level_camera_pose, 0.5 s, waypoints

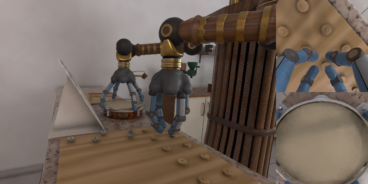R -71 192 830, 0 100 0, -85 0 -53, 195, tips 0 -117 175, 116 0 175, 0 116 176, -116 0 175. L 98 185 487, 0 100 0, 93 0 38, 28, tips 0 24 179, 24 0 179, 0 -24 179, -23 0 179. Base. Camera 1121, 1 16 99, 100 -3 0
R482548458500600500415500447195t500500500i500500500m500500500r500500500 L525546372500600500593500538028t500500500i500500500m500500500r500500500 B500500500

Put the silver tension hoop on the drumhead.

R482550457t500511504i484499506m500484505r518502506 Lt500500501
